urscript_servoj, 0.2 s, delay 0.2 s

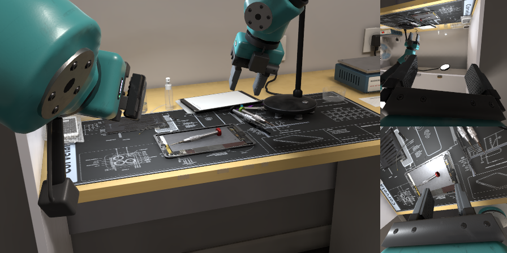R joints -11 60 72 -33 33 64, 840 -113 128, 37 9 -93, -46 -84 -27, 43. L joints 23 17 118 93 35 24, 552 327 263, 78 -46 -42, 58 79 20, 94. Camera 123 465 393, 80 -48 -37, -53 -85 -4
servoj([-0.1982, 1.0396, 1.2579, -0.5761, 0.5842, 1.1167]) # right
rq_move(138) # right
servoj([0.4081, 0.3026, 2.0577, 1.6299, 0.6125, 0.4225]) # left
rq_move(0) # left

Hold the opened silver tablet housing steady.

servoj([-0.1905, 1.2088, 1.0277, -0.7276, 0.7669, 0.9228]) # right
